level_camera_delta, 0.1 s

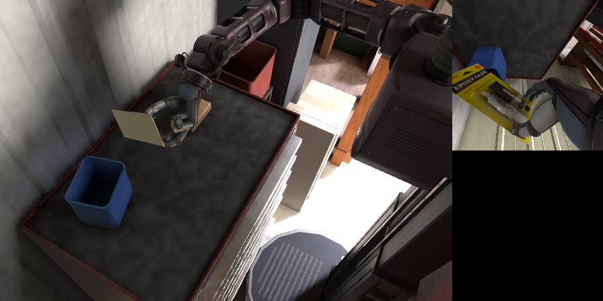R -123 640 489, -79 -2 -62, 32 84 -44, 53, tips 13 6 104, 20 68 105, 5 73 105, -8 35 47, -18 35 43. Camera 902, 3 83 56, 100 -4 0

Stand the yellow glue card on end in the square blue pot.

R476489486476522491485t501518498i499491499m500489498r500500500l500500500
